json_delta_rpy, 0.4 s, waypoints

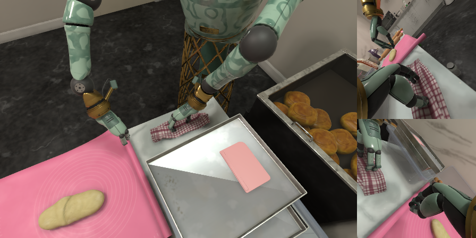R 470 -164 787, 2 3 -100, 49 87 4, 0, tips 12 36 103, 19 42 105, 3 40 104. L 324 -29 713, 2 -1 -100, -74 67 -2, 45, tips 12 -11 104, 18 -69 105, 3 -68 105. Camera 682 93 1355, -50 -18 -85, -32 95 -1

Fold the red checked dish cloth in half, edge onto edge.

{"right": {"position": {"x": 0.1, "y": 0.1, "z": -0.2}, "rotation": {"roll": 0.0, "pitch": 0.1, "yaw": 0.0}, "grip": 0.01, "thumb": {"thumb_x": 0.3, "thumb_y": 1.1, "thumb_z": -0.4}, "index": {"index_x": -0.4, "index_y": -1.7, "index_z": -0.2}, "middle": {"middle_x": 0.0, "middle_y": 0.6, "middle_z": 0.3}}, "left": {"position": {"x": -0.3, "y": 0.1, "z": -2.7}, "rotation": {"roll": -0.2, "pitch": -0.1, "yaw": 0.0}, "grip": 0.23, "thumb": {"thumb_x": 2.2, "thumb_y": -18.5, "thumb_z": -3.2}, "index": {"index_x": 0.0, "index_y": 11.9, "index_z": -1.2}, "middle": {"middle_x": 0.0, "middle_y": 6.9, "middle_z": -1.2}}}
